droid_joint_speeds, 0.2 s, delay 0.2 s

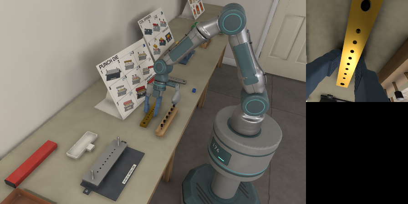R joints 42 23 119 30 40 -106, 430 -257 16, 25 21 -95, -64 77 0, 34. Torso joints 36. Base. Camera 940 584 820, -41 -69 -60, -88 47 6

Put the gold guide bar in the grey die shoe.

[-0.08, -0.19, -0.07, -0.14, 0.20, 0.27, 1.00, 0.000, 0.000, 0.000, 0.00]
